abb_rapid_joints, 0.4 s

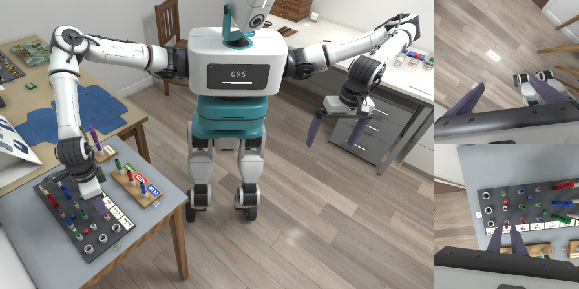R joints -44 127 16 92 -61 58 -107, 454 -440 83, 0 0 -100, -86 -50 0, 21. L joints -17 120 34 126 121 -85 48, 327 295 242, 0 0 -100, 0 -100 0, 128. Torso joints 342. Base. Camera 919 -120 831, -70 6 -71, 4 100 4
T_ROB_R: MoveAbsJ [-43.8,127.1,15.9,92.4,-60.7,58.2,-106.7], vmax, fine, tool0;
T_ROB_R: g_MoveTo 20.8;
T_ROB_L: MoveAbsJ [-16.9,119.5,34.5,126.0,121.3,-84.8,47.9], vmax, fine, tool0;
T_ROB_L: g_MoveTo 128.0;
Set_torso [341.7];
Set_base [0.0,0.0,0.0];

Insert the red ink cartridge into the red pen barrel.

T_ROB_R: MoveAbsJ [-43.9,127.2,15.8,92.7,-60.9,57.8,-106.3], vmax, fine, tool0;
T_ROB_R: g_MoveTo 0.0;
Set_base [-0.2,-0.1,0.0];
